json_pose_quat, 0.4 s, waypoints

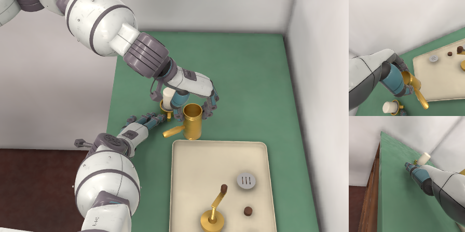R 712 -15 762, 15 11 -98, 81 56 19, 36, tips 73 128 92, 37 178 119, 6 190 124. L 856 -99 969, 1 -1 -100, -99 16 -1, 43, tips 21 -23 153, 30 -87 155, 5 -87 154. Base. Camera 488 -814 1937, 25 58 -77, 92 -39 1
{"right": {"position": [0.712, -0.015, 0.762], "rotation": [0.042, 0.460, 0.883, 0.086], "gripper": 0.036, "thumb": [0.073, 0.128, 0.092], "index": [0.037, 0.178, 0.119], "middle": [0.006, 0.190, 0.124]}, "left": {"position": [0.856, -0.099, 0.969], "rotation": [0.001, -0.649, 0.761, -0.005], "gripper": 0.043, "thumb": [0.021, -0.023, 0.153], "index": [0.030, -0.087, 0.155], "middle": [0.005, -0.087, 0.154]}, "base": [0.000, 0.000, 0.000]}

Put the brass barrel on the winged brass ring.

{"right": {"position": [0.711, -0.017, 0.758], "rotation": [0.034, 0.465, 0.881, 0.077], "gripper": 0.021, "middle": [0.004, 0.183, 0.133]}, "left": {"position": [0.858, -0.047, 0.986], "rotation": [0.002, -0.758, 0.652, -0.003], "gripper": 0.029, "thumb": [0.024, -0.053, 0.146], "index": [0.029, -0.067, 0.150], "middle": [0.006, -0.077, 0.151]}}
